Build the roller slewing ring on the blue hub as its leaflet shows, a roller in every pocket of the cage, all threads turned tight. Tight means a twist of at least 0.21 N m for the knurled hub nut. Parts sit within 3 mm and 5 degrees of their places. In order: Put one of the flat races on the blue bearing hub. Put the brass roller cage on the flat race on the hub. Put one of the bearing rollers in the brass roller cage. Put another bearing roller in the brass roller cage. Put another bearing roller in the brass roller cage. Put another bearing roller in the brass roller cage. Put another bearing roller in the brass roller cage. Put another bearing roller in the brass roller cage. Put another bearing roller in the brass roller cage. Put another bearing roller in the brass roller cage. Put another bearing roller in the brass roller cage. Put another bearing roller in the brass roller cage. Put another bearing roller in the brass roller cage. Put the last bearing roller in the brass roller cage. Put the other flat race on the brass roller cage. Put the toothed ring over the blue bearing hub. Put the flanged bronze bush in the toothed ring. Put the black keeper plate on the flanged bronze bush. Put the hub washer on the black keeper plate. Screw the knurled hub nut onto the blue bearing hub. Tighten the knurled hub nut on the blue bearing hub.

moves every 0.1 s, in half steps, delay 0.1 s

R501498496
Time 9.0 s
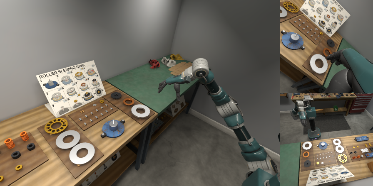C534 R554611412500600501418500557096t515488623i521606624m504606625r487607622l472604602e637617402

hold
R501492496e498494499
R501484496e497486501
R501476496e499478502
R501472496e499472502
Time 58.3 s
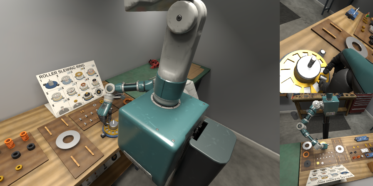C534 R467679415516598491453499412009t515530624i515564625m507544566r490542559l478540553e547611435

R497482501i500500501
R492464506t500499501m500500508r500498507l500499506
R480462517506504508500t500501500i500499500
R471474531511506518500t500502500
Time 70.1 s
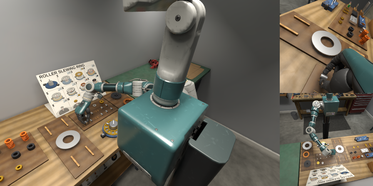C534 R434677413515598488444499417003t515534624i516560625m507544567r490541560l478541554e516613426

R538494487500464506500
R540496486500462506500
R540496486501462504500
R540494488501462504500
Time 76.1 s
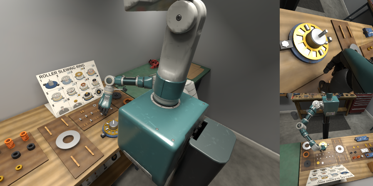C534 R461674436482598512488510401009t514530624i515564625m507544574r490540566l478539560e547608436

R493504554502534520500
R493502554502534520500
R491504554503534522500
R494504553503534522500
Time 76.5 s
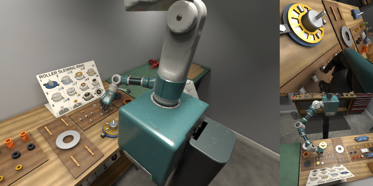C534 R459675449472594519463508407009t514530624i515564625m507544574r490540566l478539560e554609436

R494502553502534521500
R492502552502534520500
R492506552502532520500
R492514537501524515500
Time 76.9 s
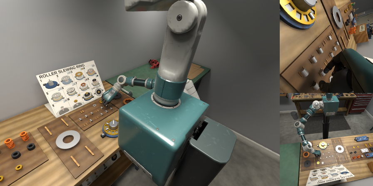C534 R458675460464589528441502419009t514530624i515564625m507544574r490540566l478539560e558612434

R498522520501516509500
R498516506
hold
hold
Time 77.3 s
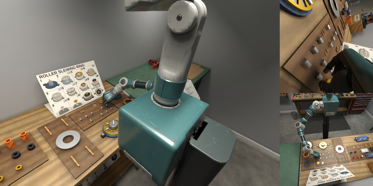C534 R457679464463588531435499424009t514530624i515564625m507544574r490540566l478539560e558614433

hold
hold
R499514496500498500500t501501500i500498500e492504499
R499526496499496502500t501504500i500496500e487510496
R499522497i500495500
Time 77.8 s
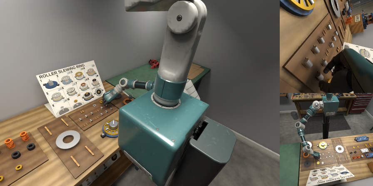C534 R457682464462588530437499423008t515531624i515563625m507544574r490540566l478539560e557615433

R499510497i500495500
R501502496t500503500
Ri500499500
Rt500501500i500497499
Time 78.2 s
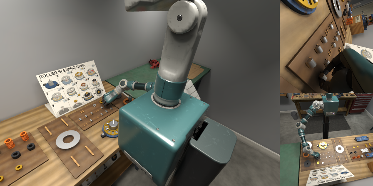C534 R457682464461587530437498422004t515533624i516560626m507544574r490540566l478539560e557615433

Rt501504499i501493498m500500498r500500498l501500498
Rm500500497r500500497
Rt501505499i501493498l501500497
Rm500500497r500500497l501500497
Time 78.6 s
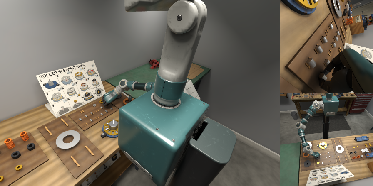C534 R457682464461587530437498422003t515533624i516558625m507544572r490540563l479539558e557615433

R503498499m500500497r500500497
R501486496
R502474494501498498500i501495499m500500497r500501498l500501498
R509468484501488498500t501504499l500501499
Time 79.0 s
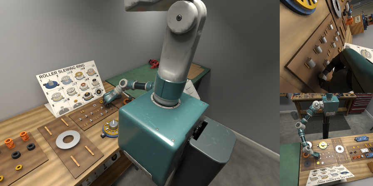C534 R457680464462588529437499422003t515533624i516558625m507544569r490540561l479539555e558614433

R520474471501478496500i501496499
R527482460501470496500r500501500
R531488455500466494500
R532490453500464494500
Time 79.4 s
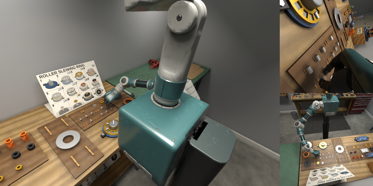C534 R462676456459589522453501411003t515533624i516558626m507544567r490541560l479540554e561612434

R532490453500464494500
R530492453498464493500
R530492453498464493500
R530492453500464494500e503488505
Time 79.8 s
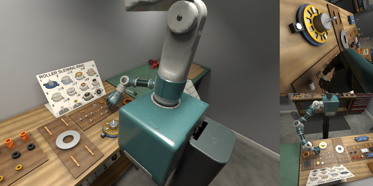C534 R468675447459590511478502403003t515533624i516558626m507544567r490541560l479540554e562611434

R532492452500464494500
R532492453500464494500
R530492453500464494500
R528490452500464494500
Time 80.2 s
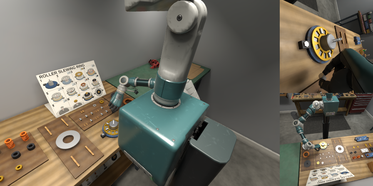C534 R475673437461592501504503400003t515533624i516558626m507544567r490541560l479540554e563609435

R530490453498464493500
R530492453498464493500
R530492453500464494500
R528492452500464494500
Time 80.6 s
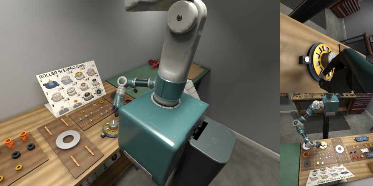C534 R481672427466594491529502404003t515533624i516558626m507544567r490541560l479540554e563608436

R528492452500464494500
R527498454500464494500
R524504459499468496500e489498503
R515520471499480496500
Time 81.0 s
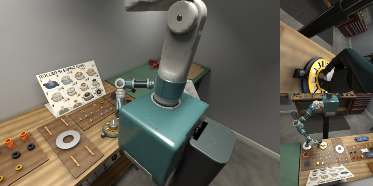C534 R487672418473595484552500415003t515533624i516558626m507544567r490541560l479540554e562608436

R507530485499492497500
R504524493
hold
R501500498
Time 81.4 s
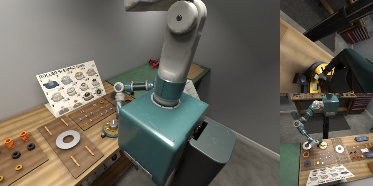C534 R488676417475595482555499417003t515533624i516558626m507544567r490541560l479540554e561609435

hold
hold
R501506496501504503500
R501512496501506504500
R503512497
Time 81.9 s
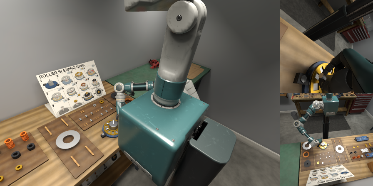C534 R488677417473595483554500416003t515533624i516558626m507544567r490541560l479540554e562610435

R501508496499504502500
R497504495500502500500
R496500494499500502500
R499500497495500509500
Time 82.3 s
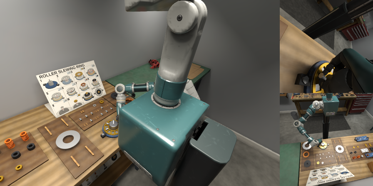C534 R488679416472594483552500415003t515533624i516558626m507544567r490541560l479540554e562610435

R504502499491500516500
R506502502488500519500
R506502500488500517500
hold
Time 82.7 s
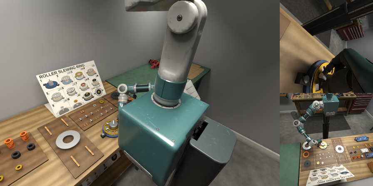C534 R488679416461589475552499415003t516533624i516558626m507544567r490541560l479540554e566611434

R501502498499500504500
hold
hold
Ri500497499m500500501
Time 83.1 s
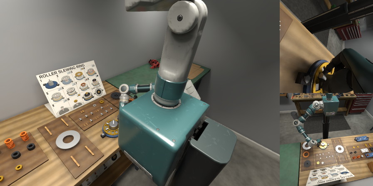C534 R488679417459588475552500415003t515533624i516558626m507544567r490541560l479540554e567611434

Rt500501500i500499500m500500501
Rt500499500i500501500m500500499
Rt500498500m500500499
Rt500498500i500502500
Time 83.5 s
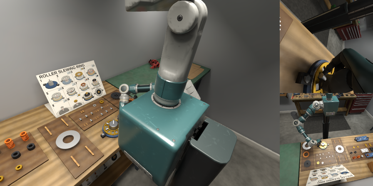C534 R488679417459588475552500415005t515531625i516558626m507544567r490541560l479540554e567611434

Rt500498500i500503500
Rt500497500i499505500
Rt500498500i499506500
hold
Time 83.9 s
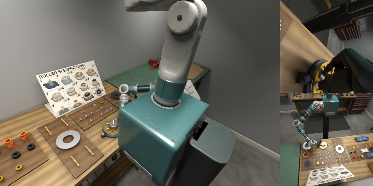C534 R488679417459588475552500415009t515529625i516561625m507544567r490541560l479540554e567611434

Ri500505501
R501496496
R503480499i500502500m500500502r500500502l500500501
R506462502i500499500l500500502
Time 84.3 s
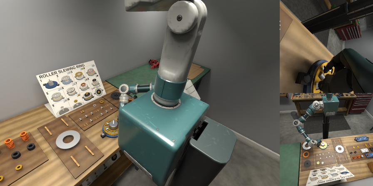C534 R488678417459588475552500415012t515529625i516566626m507544567r490541560l479540555e567610434

R499448504500506500500t500501500m499501503
R486446506500514500500m499500502r500500502l500500502
R463468509500524500500m500500502r500500502
R444492509500534500500m500500502l500500502
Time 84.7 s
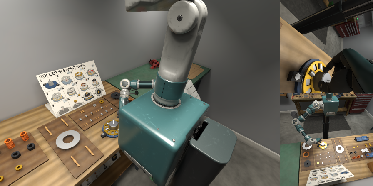C534 R485669419457588479544500410011t515529625i516565626m506544570r490541563l478540557e569607435

R434506508500538500500m500500502r500500502e477510501
R432508508500540500500m500500502
R434508508499540502500m500500502
R435508506501540503500r500499501l500499501
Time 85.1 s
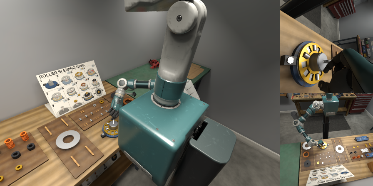C534 R471670421453588491518499402010t515529625i516565626m506544573r490541565l478540558e564610435

R435508506502538501500m500499501
R434506508502538501500m500499501
R432506510499540502500l501500501
R434508508499540502500
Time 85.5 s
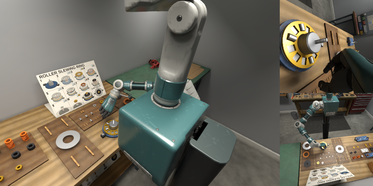C534 R457672424452588504490499401010t515529625i516565626m506543574r490540566l478539559e558613434

R435508506502540501500
R432508508502538501500e465506497
R432506508502538501500
R432506508501540503500
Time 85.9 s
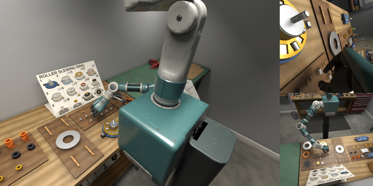C534 R443674427455588518463500407010t515529625i516565626m506543574r490540566l479539560e550615433

R433508506501540503500
R435508506502538501500
R452516506502528501500
R472522502500516500500
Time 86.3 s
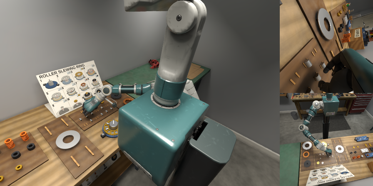C534 R430676430461587529440500420010t515529625i516565626m506543574r490540566l479539560e542617431

R492518499
hold
hold
hold
R499514497500502500500t500503500i500496500
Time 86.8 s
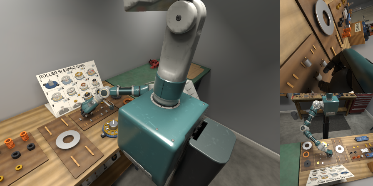C534 R429678430462588530438500421010t515529625i516565626m506543574r490540566l479539560e540619430

R499526497500504500500t500506500i500493500
R501524496
R501510496t500502499i500496499
Rt500506498i501493498m500500498r500500498l500500498
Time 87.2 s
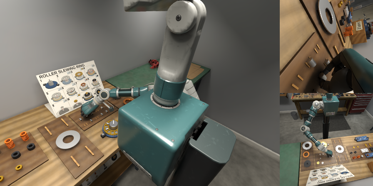C534 R429682430462587530437499423003t515533625i515560626m506543574r490540566l479539560e540620429

Rt501506498m500500497r500500497
Rl500500497
Rm500500497r500500497
Rt501506498m500500497r500500497l501500498
